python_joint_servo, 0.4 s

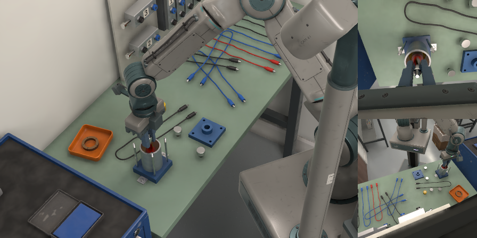R joints -20 40 47 105 -36 52 49, 341 406 124, -1 -1 -100, 59 -81 0, 15. Torso joints 514. Base. Camera -678 629 1336, 65 -20 -74, -34 -94 -5
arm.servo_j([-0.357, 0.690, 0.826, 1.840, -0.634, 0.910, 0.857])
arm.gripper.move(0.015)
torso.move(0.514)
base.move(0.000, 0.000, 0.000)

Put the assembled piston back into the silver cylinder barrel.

arm.servo_j([-0.358, 0.692, 0.825, 1.839, -0.634, 0.911, 0.858])
arm.gripper.move(0.054)
